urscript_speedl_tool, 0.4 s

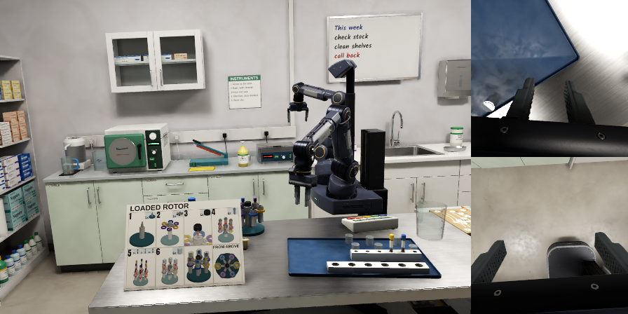R 411 267 2613, -1 96 28, 100 0 7, 110. L 256 501 1530, -5 100 -4, -71 0 70, 36. Base. Camera 690, -1 19 98, 100 4 0

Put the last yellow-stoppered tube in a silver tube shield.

speedl(in_tool([-0.001, 0.001, -0.001, 0.00, 0.00, 0.00]), a=5) # right
rq_move(0) # right
speedl(in_tool([-0.065, -0.226, 0.009, 0.00, -0.05, -0.03]), a=5) # left
rq_move(171) # left
set_base([0.000, 0.000, 0.000])
